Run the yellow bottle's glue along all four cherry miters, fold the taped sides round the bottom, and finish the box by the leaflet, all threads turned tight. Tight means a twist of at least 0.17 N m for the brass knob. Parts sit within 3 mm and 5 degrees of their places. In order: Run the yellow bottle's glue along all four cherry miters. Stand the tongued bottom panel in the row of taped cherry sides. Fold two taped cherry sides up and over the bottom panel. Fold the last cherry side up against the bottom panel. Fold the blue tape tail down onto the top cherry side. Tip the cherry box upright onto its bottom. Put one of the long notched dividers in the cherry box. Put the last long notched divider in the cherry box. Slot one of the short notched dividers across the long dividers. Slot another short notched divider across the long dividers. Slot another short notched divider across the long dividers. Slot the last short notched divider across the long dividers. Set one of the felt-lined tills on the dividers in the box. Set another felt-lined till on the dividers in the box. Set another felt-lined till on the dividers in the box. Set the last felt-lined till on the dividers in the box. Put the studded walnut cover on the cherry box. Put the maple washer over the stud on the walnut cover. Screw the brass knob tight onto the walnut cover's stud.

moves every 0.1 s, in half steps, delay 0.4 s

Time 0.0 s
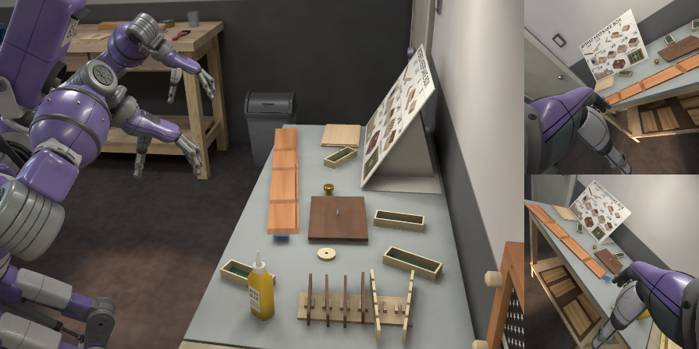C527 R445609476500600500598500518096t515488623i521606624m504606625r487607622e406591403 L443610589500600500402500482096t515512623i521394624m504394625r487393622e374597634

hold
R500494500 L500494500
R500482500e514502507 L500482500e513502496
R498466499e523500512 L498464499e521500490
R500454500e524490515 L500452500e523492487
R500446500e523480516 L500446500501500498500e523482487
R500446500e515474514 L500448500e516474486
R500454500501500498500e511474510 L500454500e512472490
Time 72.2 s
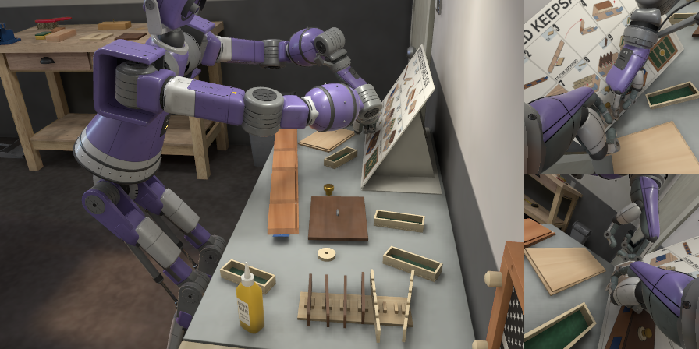C527 R566651591505598517526482595000t532578595i529610621m506540564r490537559e494601529 L559637612484599507412483544002t517467606i518442608m506457574r490460566e503604678

Lt500497500
L500498500t500496500
L500488500t500495500
L500478500501500498500t500499499i500502499
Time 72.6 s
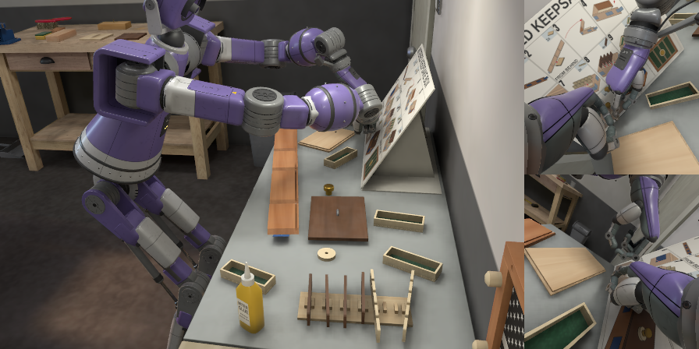C527 R566651591505598517526482595000t532578595i529610621m506540564r490537559e494601529 L559637612484599507412483544000t518463607i519448608m506457574r490460566e503604678

L500468500497500492500t500498498i500504498m500500497r500499498
L497464501492500485500r500500497
L496460503489500481500m500500497r500500497
L496460503489500478500m500500497r500500497
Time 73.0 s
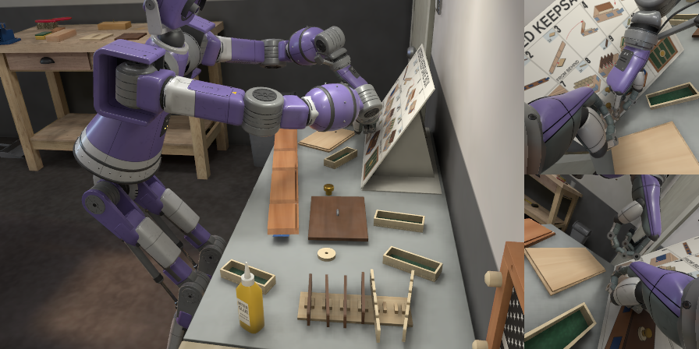C527 R566651591505598517526482595000t532578595i529610621m506540564r490537559e494601529 L559635612485599507412483544000t517460607i519448609m506457574r490460566e503604678

L497474501492500485500m500500497
Lr500499498
hold
Li501502499
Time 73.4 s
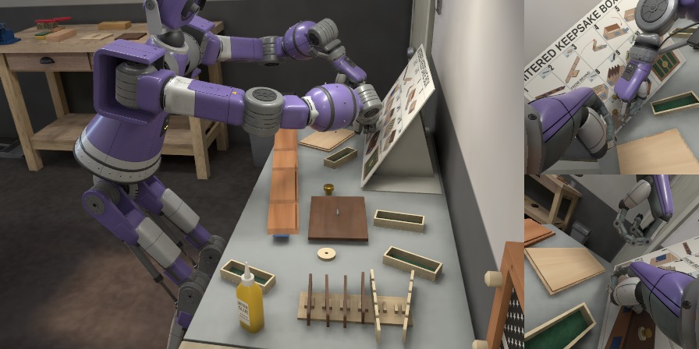C527 R566651591505598517526482595000t532578595i529610621m506540564r490537559e494601529 L559627612496600502410495544000t517460606i519449608m506457571r490460563e502603681

R496498500 L495506504500502500500t500498499i500501499
R472496493494498495500 L469530516493508492500t500502500i500497500m500500501r500500501e460508547
R448496487490496488500 L440556530487514482500t500509501i498488500m500500502r500501503e423506584
R445506490492496489500 L422568538485518477500t500513501i498484500m500500505r500501505
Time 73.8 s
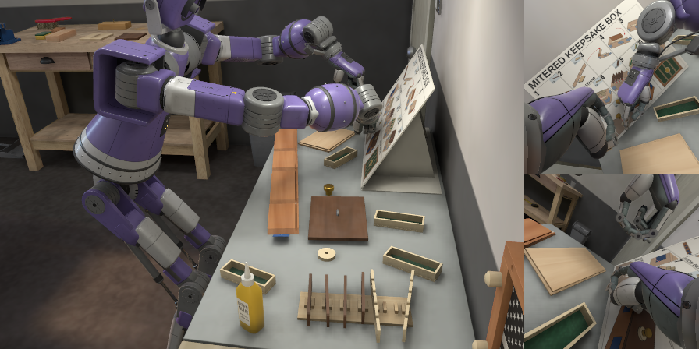C527 R566651591505598517526482595000t532578595i529610621m506540564r490537559e494601529 L559625611501600500410501544000t517460606i519449608m506456569r490459561e500602683

R461518493495496493500e485496459 L419572539485520477500t500512500i498486500m500500505
R483516498 L425574536484518478500i499492500m500500502
L433574531485516481500m500500501
L451568522489514487500
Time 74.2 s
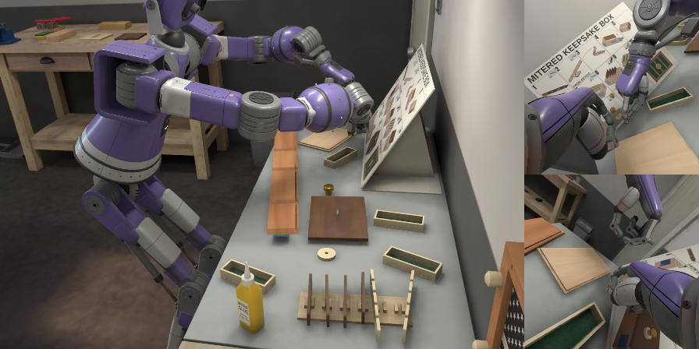C527 R559651589510599513523485596000t532578595i528610621m506540564r490537559e492600520 L551633615509599494414511550000t517465607i519443608m506457570r490459563e492603692

R500500500 L475552510m500500501
L492532503498502499500i500501500
hold
L500502500
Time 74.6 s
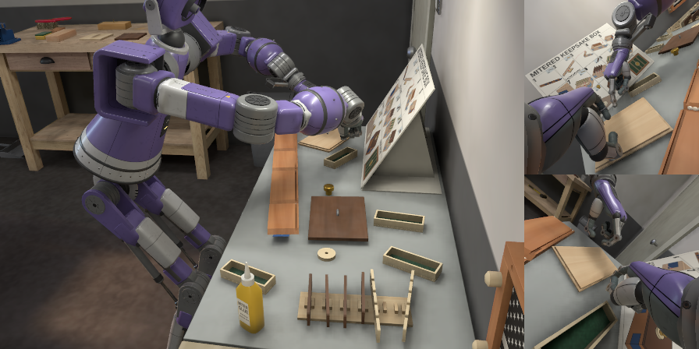C527 R556654588512599512522486597000t532578595i528610621m506540564r490537559e490600514 L536648622523596482424529558015t517474606i517431608m506457574r490460566e471598708

hold
hold
R498514499 L503512499
R497528501 L503524499
R497530501 L500528500
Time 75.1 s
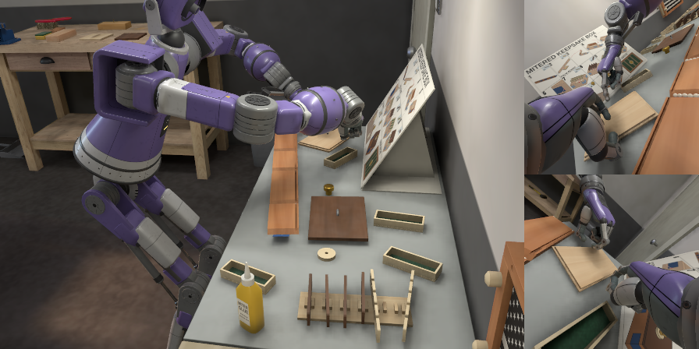C527 R556654588512599512522486597000t532578595i528610621m506540564r490537559e490600514 L534654623524595480426531559015t517474606i517432608m506457574r490460566e468598709

R498520504 L502522501
R499510502 L507512495
L510504489
L509504491
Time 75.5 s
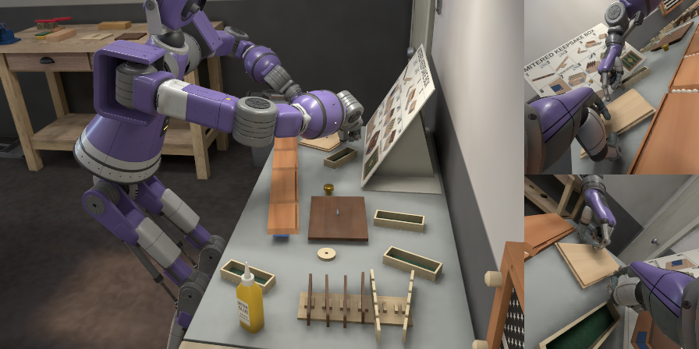C527 R555657588512599512522486597000t532578595i528610621m506540564r490537559e490601514 L535657622524595480426531559015t517474606i517432608m506457574r490460566e468599709

Ri501499501 L506502496499500497500t500499500
L504496500495500493500
Ri502500500 L504490500492500489500
Ri502501500 L505480498
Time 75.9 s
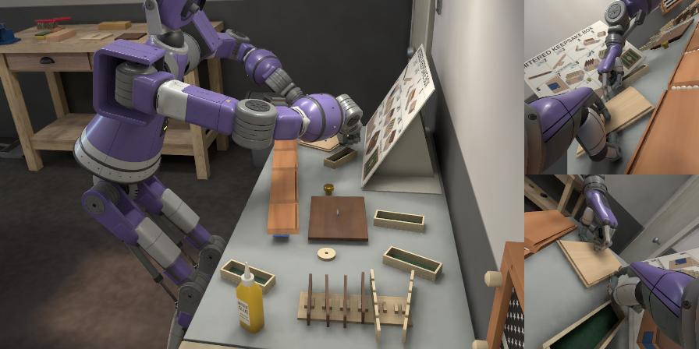C527 R555659589512599512522486597000t532578595i528610621m506540564r490537559e490603515 L536659621523595481425530559016t517475607i517432608m506457574r490460566e469602708

L505472496502500501500t500498499
Ri503502499 L508464493507500508500
L512460490510500512500
L515458488512500515500
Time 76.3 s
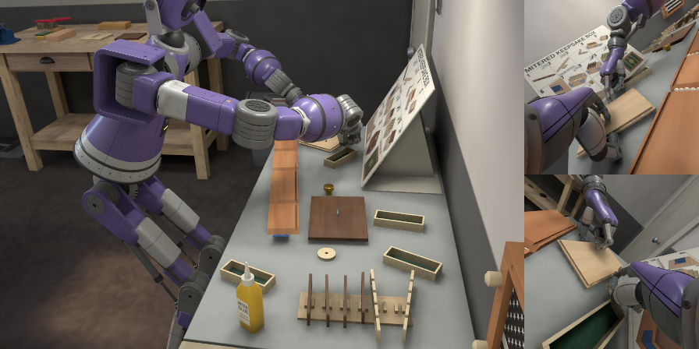C527 R555659588512599512522486596000t532578595i527608622m506540564r490537559e490603515 L536657621528594478427535558016t517475607i517432608m506457574r490460566e468602708

Ri504504498 L519460485515500519500
Ri504505498 L523462482519500523500t500497499
L524464479522502527500
Ri505505498 L525468477522502527500
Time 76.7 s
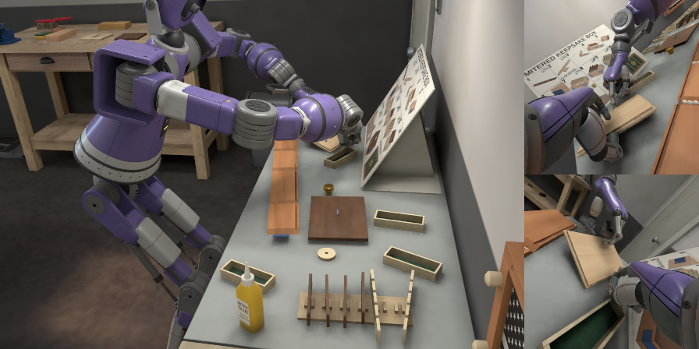C527 R556659588512599512522486596000t532578595i527607622m506540564r490537559e490603515 L538650620522596483425528560016t517475607i517432608m506457574r490460566e471600708

Ri505506498 L525472477521500524500
L526476475519500523500e568498438
Ri505507497 L524482476518500523500
Ri506508497 L514490485513502514500
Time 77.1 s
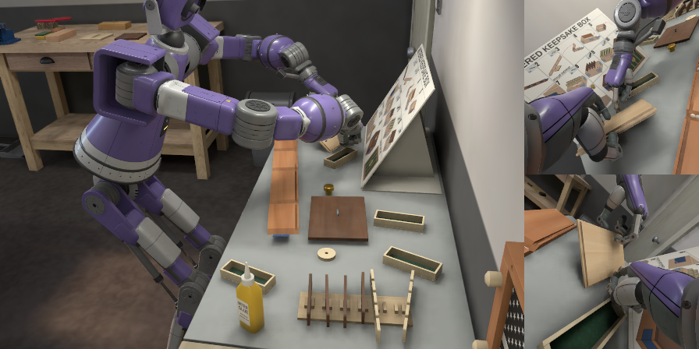C527 R556659588512599511523486596000t532578595i527607622m506540564r490537559e490603515 L542642617505600496422506562015t517475606i517432608m506457574r490460566e481603701

L505500494506502505500
Ri505508496
Lt500498501
Ri505508496 L502504496502500501500
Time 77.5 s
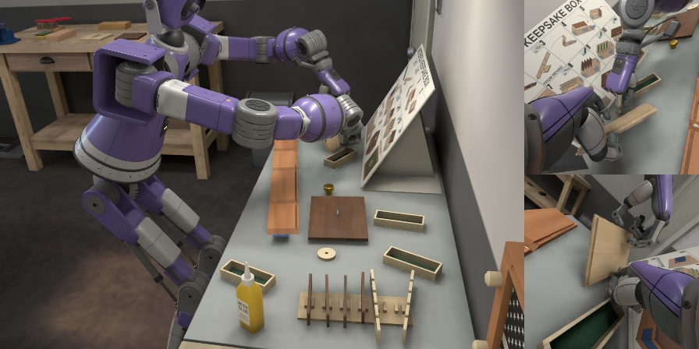C527 R556659588512599511523486596000t532578595i528607622m506540564r490537559e490603515 L546637613489599508423486562015t517474606i517432608m506457574r490460566e495603689

Ri505509496 L513500489508500511500
L524498479518502523500t500497501
Ri506509496 L531498471524504528500
R497496505 L533502467526504529500
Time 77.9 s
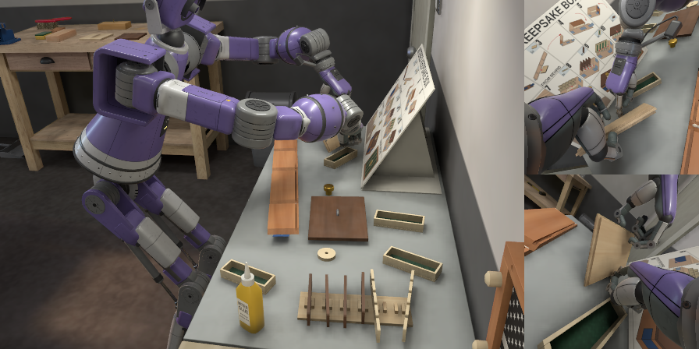C527 R556660588512599511523487596000t532578595i528608622m506540564r490537559e490603515 L546637613488599510423484562015t517474606i517432608m506457574r490460566e497603687

R504492500i506510496 L531506471525504526500
R510486494 L526512475521502524500
R510474480i505509496 L525514477521502524500
R511462465i503508495 L524516479522502523500t501496501
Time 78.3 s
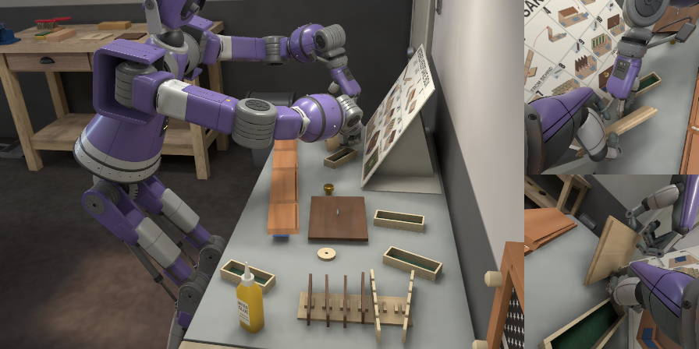C527 R556660588512599511523487596000t532578595i528609622m506540564r490537559e490603515 L552634609470593524429462559016t517475606i517432608m506457574r490460566e508600671

R511454447i502508496 L522518480520500522500
R508452441i502513494 L517520484518500518500t500495501
R502458452i503514494 L508514493511500510500t499493500
R500466464i503518492 L503506499504500502500t498491499
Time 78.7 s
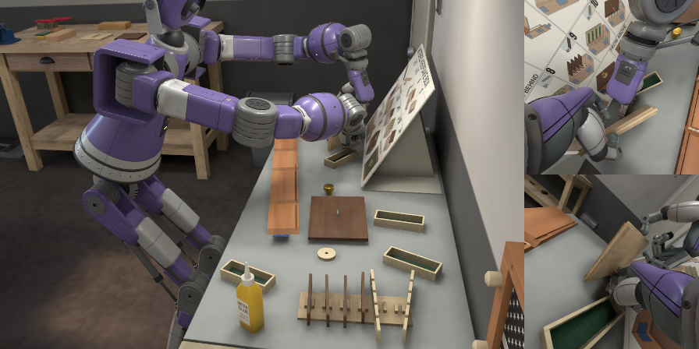C527 R557658585512599509522489597000t532578595i531607623m506540564r490537559e490602515 L556634605457583535437444554016t518475606i517432608m506457574r490460566e514597658

R500476482i503519492e493492483 L497504505496500494500t499488497
Ri503517493 L493502505492500489500t500490496i500497500
Ri502516493 L488504505488502485500
Ri502517492 L488502505483502480500t504491496
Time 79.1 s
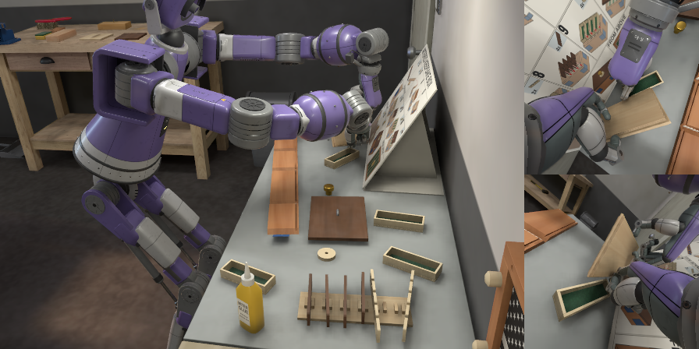C527 R559653573512599508523489597000t532578595i529603623m506540564r490537559e488600509 L559634603448574543444433548020t517480609i517432608m506457574r490460566e517593643

L490504506478500477500t504491496
Ri502517492 L492506503476500476500t505491497
Ri502518491 L493510501475500474500t505492497e477520567
L494512499476500472500
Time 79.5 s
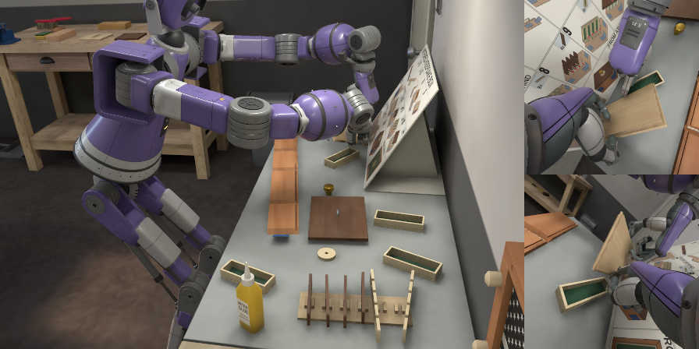C527 R559651571512599510522488597000t532578595i530607622m506540564r490537559e487599507 L557634604455581538438441552020t513478607i517430608m506457574r490460566e516595650

L496516500474500471500
R500490509i503519491 L496518498475500474500t502497500i500503500
L499518497486500484500t500500501i500505500
Ri504520490 L501514494t500501502
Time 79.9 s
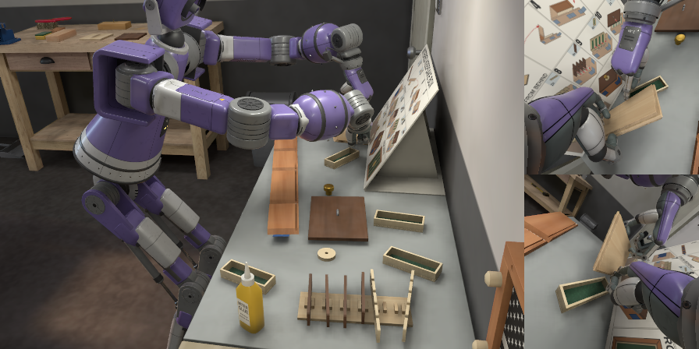C527 R559652570512599510522488597000t532578595i529608622m506540564r490537559e487599507 L557634605472593524429463560019t516477605i517429608m506457574r490460566e512599664

L503512490498500499500i501505500
Ri505519490 L502512492t500500501i501505500
Ri505520489 Lt500499500i501505500
Li500505500
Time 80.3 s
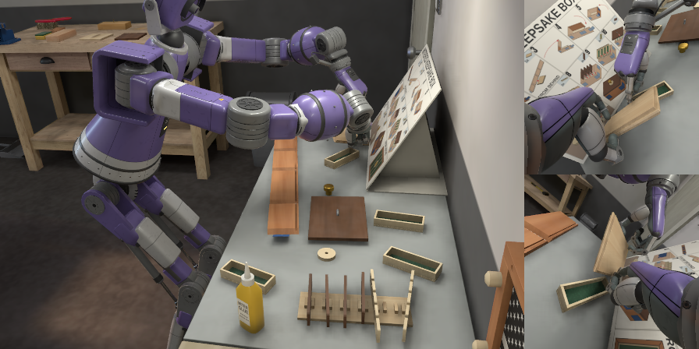C527 R558651570512599509522488597000t532578595i527608623m506540564r490537559e487599507 L556635605487598512425482563019t517479605i517433608m506457574r490460566e505603675

Ri505520489 Lt501499499i500505500
Ri505520489 Li500505500
Li501505499
Ri505520489 Li501505500
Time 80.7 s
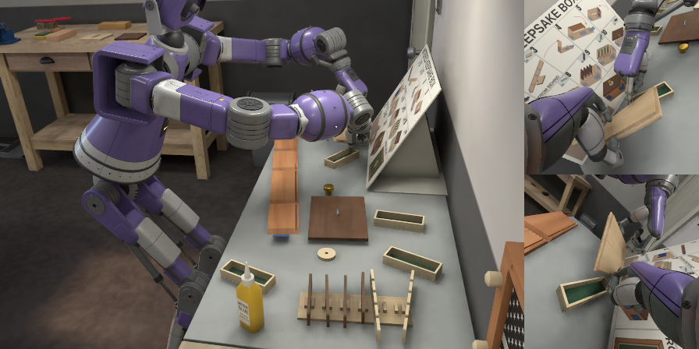C527 R559651570512599509522488597000t532578595i528608622m506540564r490537559e487599507 L556636605487598511425483563020t515482607i518438608m506457574r490460566e505603676

L501508494i500505499
Ri505520488 Li500503500
Lt502493499i501502498m500500499r500500499
Ri505520488 Lt502488497i501506495m500500497r500500497
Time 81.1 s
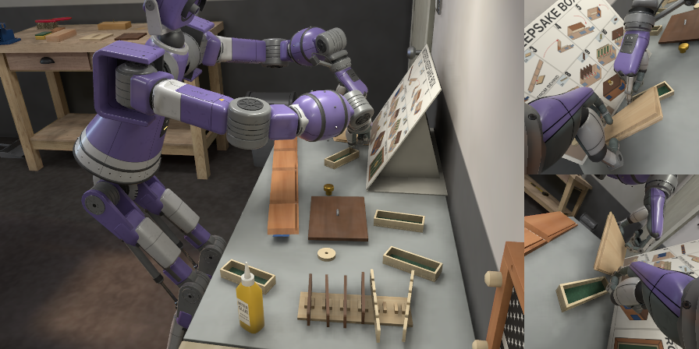C527 R559651570512599510522488597000t532578595i528609622m506540564r490537559e487599507 L557636605487598511425483563018t515484607i519444608m506457574r490460566e505603676

Ri505519490 Lt502482495i502510492
Ri506519490 Lt502483494i502510493m500500497r500500497
Ri506519490 Lt502488496i501505498m500500497r500500497
R502490514506498501500 Lt502495498i500500502m500500497
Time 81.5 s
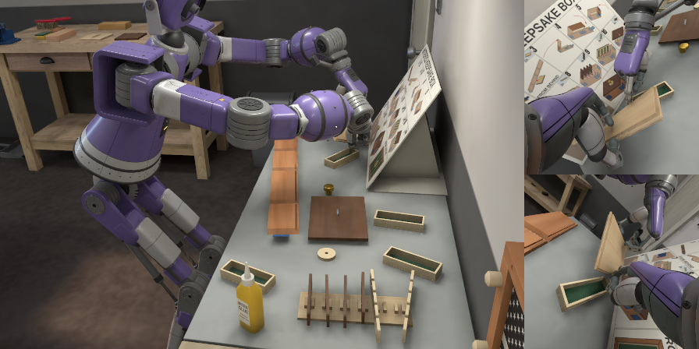C527 R559651570512599509523488597000t532578595i528609621m506540564r490537559e487599507 L556635605487598511425483563014t515481607i519448606m506457573r490460565e505603676

Ri506521490 Lt500499499i499497504m500500497r500500497
L504520493t500502499i499495504m500500497r500499498
Ri505522489 L504510493t500504500i498493505m500499499r500499499
Ri505524487 L504496493i499495503m500500501r500499501
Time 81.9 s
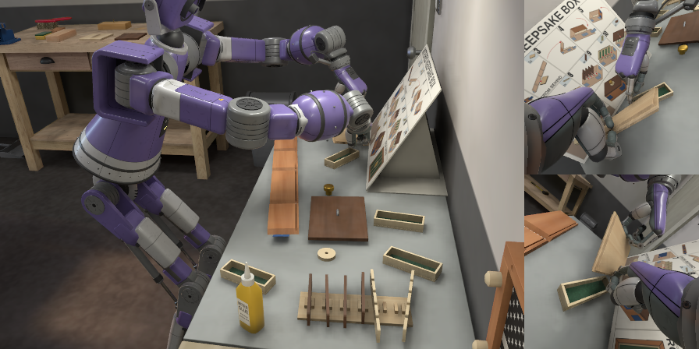C527 R558652570512599509523489597000t532578595i528606622m506540564r490537559e487599507 L556634605487599511425483563002t517472606i521455601m506457570r490460561e505603676

Ri504524487 L499480493496500495500m500500502r500500502
L496468495490500488500m500500502r500500502
L494464499485500481500
Ri503516489 L493466501483500480500m500500501r500500501
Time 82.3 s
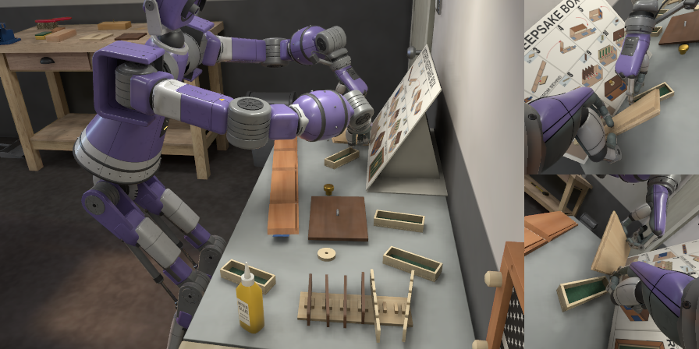C527 R559652570511599509523489597000t532578595i530608622m506540564r490537559e487599507 L557634605487599511425483563009t514477605i520449605m506456567r490459559e505603676

Ri502512492 L496480500
Ri501509493 L498494499496502495500t501497500i500503499
Ri500506495
Ri500503497 L499502497500500500500
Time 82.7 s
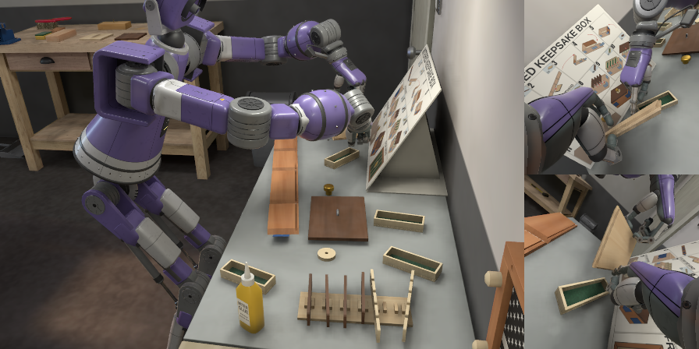C527 R559651571511599510522488597000t532578595i532623615m506540564r490537559e487599507 L557626605498600502423497564010t515477605i520448606m507456569r490459561e503602680

Ri500500499 Lt501498500i500502500
Ri500500499 L498502499t501498500i500502500
Ri500500499 Li500502500
Ri500500499 Lt501497500i500503499
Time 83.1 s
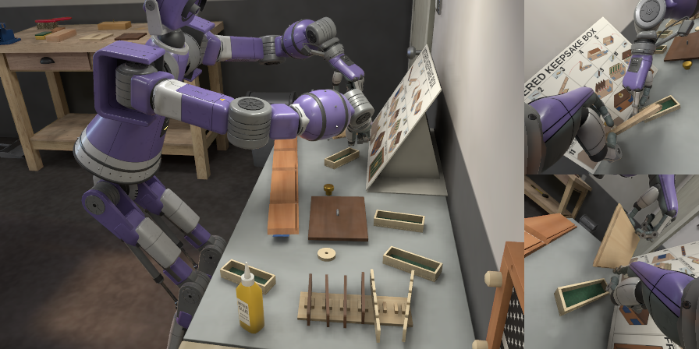C527 R559651571511599511522487597000t532578595i531625614m506540564r490537559e487599507 L557625605500600500424500565007t516475605i520450606m507456569r490459562e502602681

Ri500499499
Ri500498499 Lt501496500i501504499
R499502506i500499498 L499504502504498502500t501496499i501504498m500500498r500500498
R498506513i501501497 L496508503506496501500t501495499i501505498m500500497r500500497
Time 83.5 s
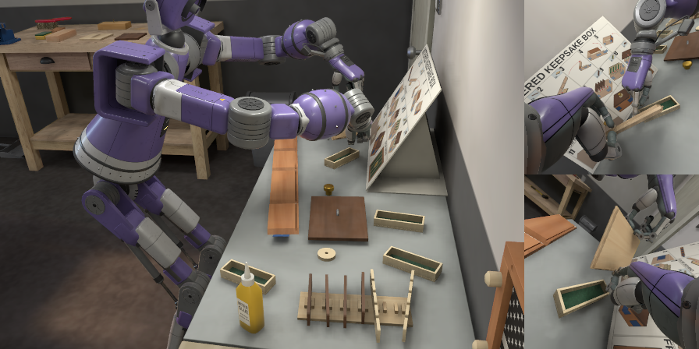C527 R559650572511599511522486597000t532578595i530619618m506540564r490537559e487599507 L557625604500600500424500564004t517473605i520452606m507456569r490459562e502602681

R495510522i501502496 L495510506511494501500t500495499i500504498
R495512527i501502497 L494514508513492500500t500495498m500500497r500499497
R492512532i500502497 L492516507516490499500t501494498i501504498
R493512535i500504498 L492518507518490500500t501494497i501505497m500499498
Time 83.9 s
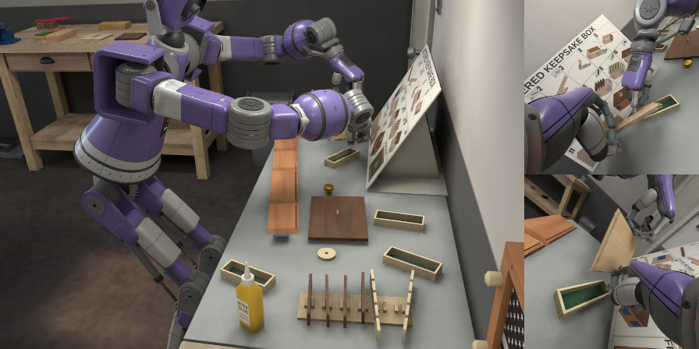C527 R559651572511599511522486597000t532578595i529613619m506540564r490537559e487599507 L556626605499600502423498564000t518469605i521455605m507456569r490459561e502602681

R493512535i501505499 L490520506520490501500t501493496i501505496
R493510535i502508499 L489522508519490503500i501506495
R494508533i502508499 L491522509517490502500t501492495i502507495
R495506531i502511497 L494522508515492501500t501492495m500500501r500500501
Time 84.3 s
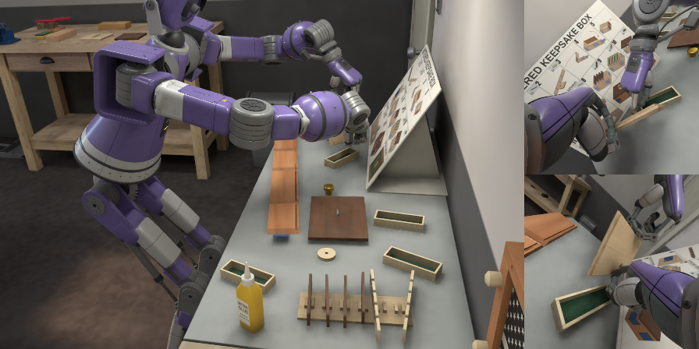C527 R557654578511599511522487597000t532578595i528607619m506540564r490537559e488600509 L555628607499599511419493558000t518466606i520455605m507456565r490458557e503601680

R495504527i502510497 L494520508511494501500t501491495i502508494
R497500523i502510498e503498508 L495518509506498501500i502509494
R497496519 L496518512t501490494
R496498516i503511497 L497518510i502510493m500500499r500500499
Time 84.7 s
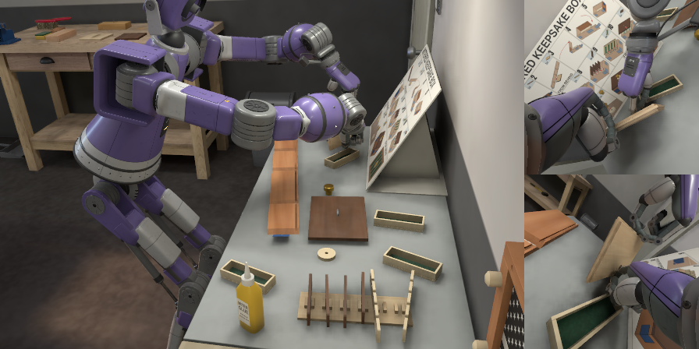C527 R556658585511599510522488597000t532578595i528605621m506540564r490537559e489603513 L553632609496597524415484551000t518465606i520454605m507456564r490458557e505601677

Ri504514495 Lt501489494
Ri504515495 L500516500502500501500t501488493
Ri505516495 Li502511492r500499499
Ri506517494 Lt502487493m500499499
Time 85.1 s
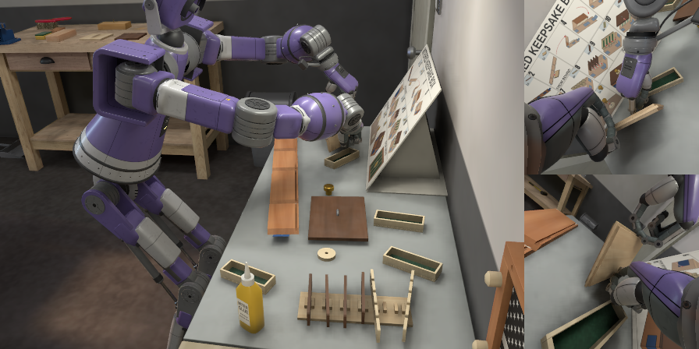C527 R556659587512599510523487597000t532578595i527602624m506540564r490537559e490602515 L552633611496596527415483549000t518465606i520454605m507456565r490458558e505601677

Ri506518493 L502516501497500496500r500499499
Ri506519492 L502514501489498486500
Ri507520492 L501512503481498477500m500500499
Ri507520492 L499512502478500473500e464512549
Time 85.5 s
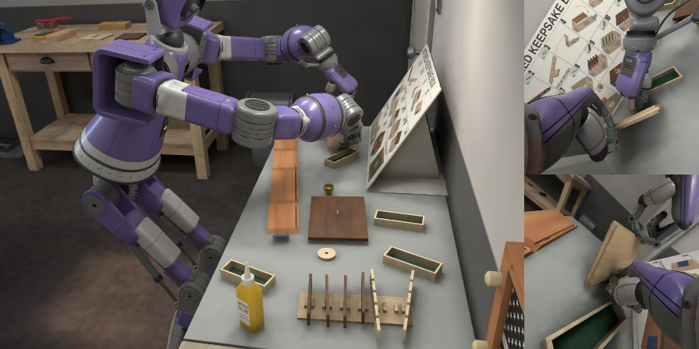C527 R556659587512599511523486596000t532578595i526601625m506540564r490537559e490602515 L552633611496596527415483549000t518465606i520454605m507456564r490457557e505601678

Ri507521491 L499512502476500472500
Ri507520491 L497512501476500472500
Ri507520490 L496512503480500474500t501488494
Ri507522488 L495516504489500486500t501492497i501503497m500501503r500502503
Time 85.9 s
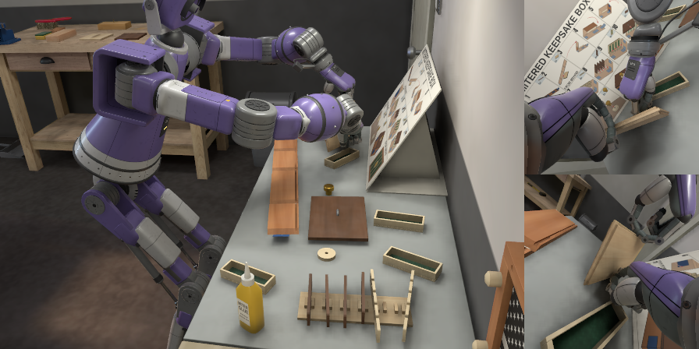C527 R556659587512599511523486596000t532578595i527603624m506540564r490537559e490602515 L552632611508598517413498550000t518465606i520454605m507455563r490457556e501602682

Ri506515491 L495518504t500499500i499492501m500502507r500501505
Ri507519488 L496518503500500500500t500503502i498486503r500502508
Ri506515490 L495516504t500500502i498490504r500502507
Ri505516490 L495514504t500505502i497484506m500500502r500501505
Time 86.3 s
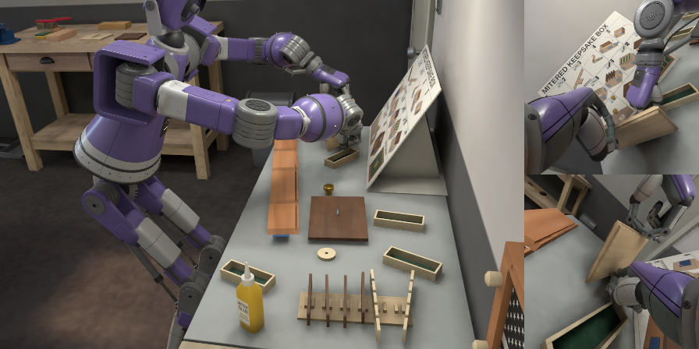C527 R556659588512599510523487597000t532578595i529609623m506540564r490537559e490603515 L552632611527596502415523548000t518464605i520454605m507455563r490457556e493604691

Ri504514491 L494514504t500508502i497482506m500500502r500501502
Ri504515491 L494516504t500506501i497481506r500500501
Ri503512493 L494516504t500503500i497485506m499500502
Li498490506m499500503
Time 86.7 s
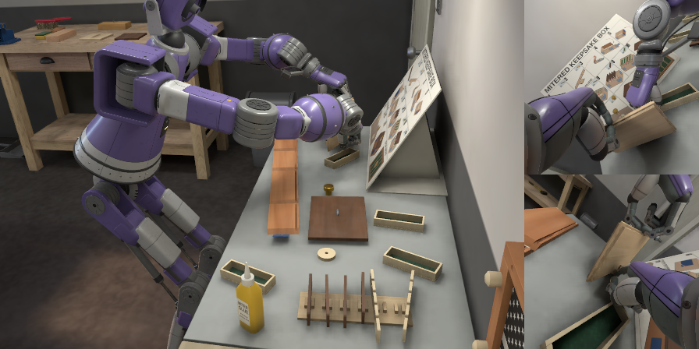C527 R555660588511599509523488597000t532578595i531614619m506540564r490537559e490602515 L552632612528596501416524548000t518464606i520447603m507457569r490460565e491604693

Ri502511494 Li499495506
Ri502510495 Li499499505
Ri501510495 Li500503504
Ri501509495 Li500505504
